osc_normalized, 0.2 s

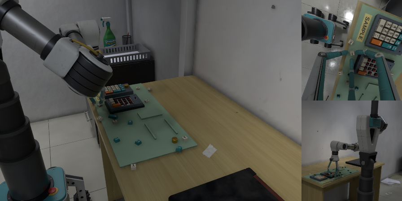R 354 -1 38, 1 0 -100, 98 -22 0, 27, tips 0 -20 199, 17 10 200, -17 10 200. Base. Camera 222 -960 528, 32 82 -47, 93 -37 -2

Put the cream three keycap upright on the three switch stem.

[0.013, -0.005, -0.001, -0.002, -0.004, 0.139, 0.69, 0.000, 0.000, 0.000, 0.000, 0.000, 0.000, 0.000, 0.000, 0.000, 0.000, 0.000, 0.000]
